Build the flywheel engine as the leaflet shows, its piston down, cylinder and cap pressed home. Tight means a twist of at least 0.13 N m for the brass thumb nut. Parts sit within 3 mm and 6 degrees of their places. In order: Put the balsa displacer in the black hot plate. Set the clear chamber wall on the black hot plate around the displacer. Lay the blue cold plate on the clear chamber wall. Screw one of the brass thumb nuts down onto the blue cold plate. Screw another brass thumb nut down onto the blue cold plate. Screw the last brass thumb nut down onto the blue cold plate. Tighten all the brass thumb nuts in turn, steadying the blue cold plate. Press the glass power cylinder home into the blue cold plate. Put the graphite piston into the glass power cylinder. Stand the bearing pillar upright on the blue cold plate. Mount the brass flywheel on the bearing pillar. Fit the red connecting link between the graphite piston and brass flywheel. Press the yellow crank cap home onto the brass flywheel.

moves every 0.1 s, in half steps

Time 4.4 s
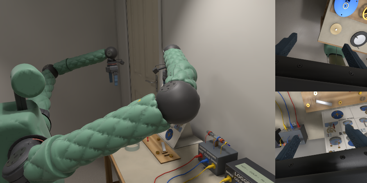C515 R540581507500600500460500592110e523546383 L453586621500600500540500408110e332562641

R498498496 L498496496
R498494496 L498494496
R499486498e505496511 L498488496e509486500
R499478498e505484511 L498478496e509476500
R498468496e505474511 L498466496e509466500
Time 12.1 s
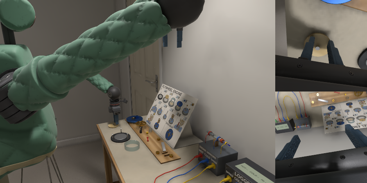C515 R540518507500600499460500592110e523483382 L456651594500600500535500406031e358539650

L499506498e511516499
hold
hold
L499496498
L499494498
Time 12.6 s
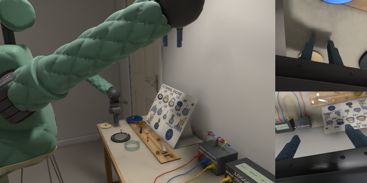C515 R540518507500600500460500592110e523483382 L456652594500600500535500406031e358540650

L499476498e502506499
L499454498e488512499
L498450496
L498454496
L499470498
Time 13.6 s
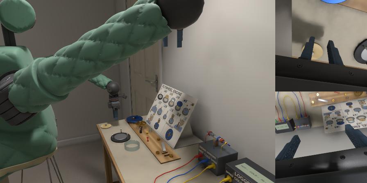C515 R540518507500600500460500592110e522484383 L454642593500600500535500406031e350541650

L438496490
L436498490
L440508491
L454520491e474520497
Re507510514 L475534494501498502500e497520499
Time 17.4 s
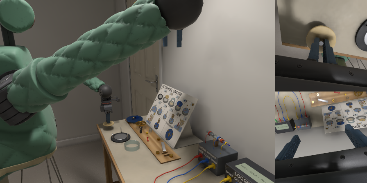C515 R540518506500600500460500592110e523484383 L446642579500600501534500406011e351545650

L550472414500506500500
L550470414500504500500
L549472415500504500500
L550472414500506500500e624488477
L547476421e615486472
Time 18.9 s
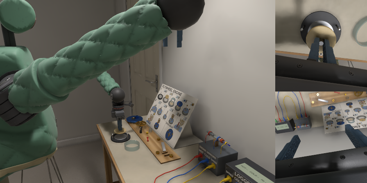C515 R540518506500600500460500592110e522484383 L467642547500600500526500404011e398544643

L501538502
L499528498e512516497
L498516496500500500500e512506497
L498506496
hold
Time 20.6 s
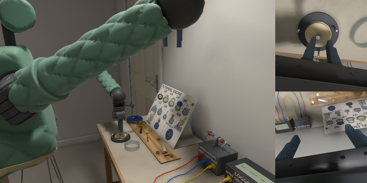C515 R540518507500600500460500592110e522484383 L469641543500600500528500404026e403544641

L551460412502492499500e607490450
L552464409502492499500e605490446
L550468410500492500500e601494442
L544476415500492500500e592502441
L528502443499494498500e562514458
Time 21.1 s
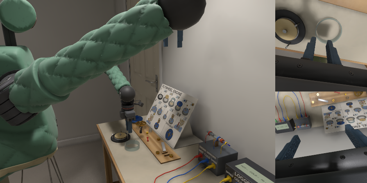C515 R540518506500600500460500592110e522484383 L483632520499600501535501406026e430540627

L512526474
L501522493
hold
L498498501
hold
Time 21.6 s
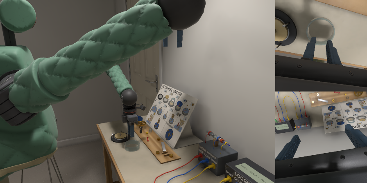C515 R540518506500600500460500592110e522484383 L485636517500600500536500407026e434543625

hold
hold
hold
L496500502
hold
L497498499
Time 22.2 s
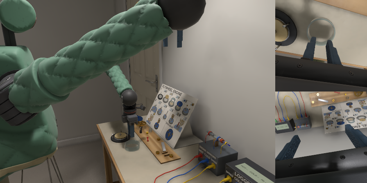C515 R540518506500600500460500592110e522484383 L485636517500600500536500407026e434543625

hold
hold
L498504501500500500540
L498512501500500500540
L498514501500500500540
L500514500500500500540
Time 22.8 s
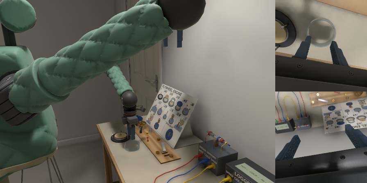C515 R540518506500600500460500592110e522484383 L485639517500600500536500407058e434545625

L500514500500500500540
L498514501500500500540
L498516501500500500540
L498520501500500500540
L497532499e506522495
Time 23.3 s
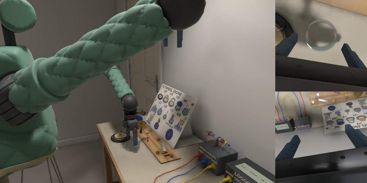C515 R540518506500600500460500592110e522484383 L485645517500600500536500407107e434548624

L497542499e509526491
L498538501e507526492
L498524501e503520496
L497512499
hold
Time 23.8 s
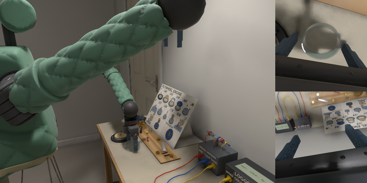C515 R540518506500600500460500592110e522484383 L485653517500600500536500407107e435553623

hold
hold
L498498501500500500497
hold
L497498499500500500497
hold
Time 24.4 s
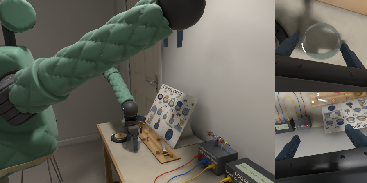C515 R540518506500600500460500592110e522484383 L485653517500600500536500407101e435553624

L499496498502500499497
hold
L497498499500500500497
hold
L498498501500500500497
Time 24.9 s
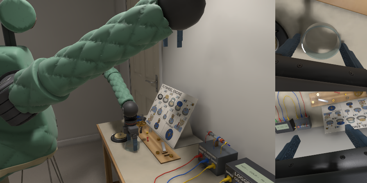C515 R540518506500600500460500592110e522484383 L485653517500600500536501407095e435553623

hold
L497498499500500500497
hold
L499496498499500498497
hold
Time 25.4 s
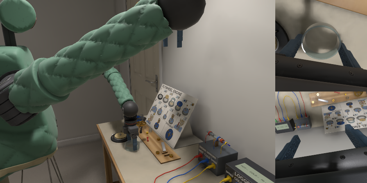C515 R540518506500600500460500592110e522484383 L485653517500600500536500407086e435553623

L498498501500500500497
hold
hold
hold
L496476502
L493450508500498500500
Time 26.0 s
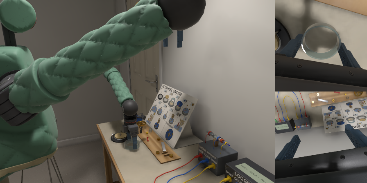C515 R540518506500600500460500592110e522484383 L485649518500600500536500407085e435552624

Re507508514 L485432520500494500500e474462521
L475426536500492500500e457458531
L464438555500492500500e436464541
L455454570500490500500
L450474577500488500500
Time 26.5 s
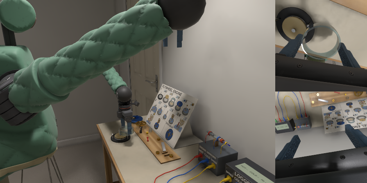C515 R540518506500600500460500592110e523484383 L476634531500600500543500410085e419542634

L451488578500490500500
L454500575501492502500e412498539
L461508563501492502500
L476520538
L488530512
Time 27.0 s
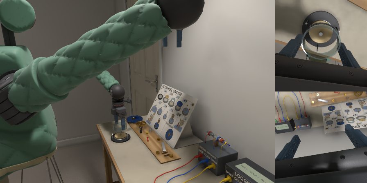C515 R540518507500600500460500592110e523484383 L467637547500600500549500413085e397542644

L496520502
L499504498
hold
hold
hold
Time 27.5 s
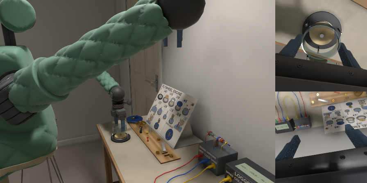C515 R540518507500600500460500592110e523484383 L466639547500600500549500413085e396544644

hold
L500496496
hold
hold
hold
hold
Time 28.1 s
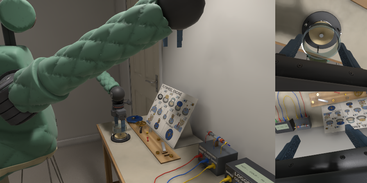C515 R540518507500600500460500592110e523484383 L467639547500600500549500413085e397544644

L501518497
L501538497
L501546497e519524493
L499540498e515518495
L499522498
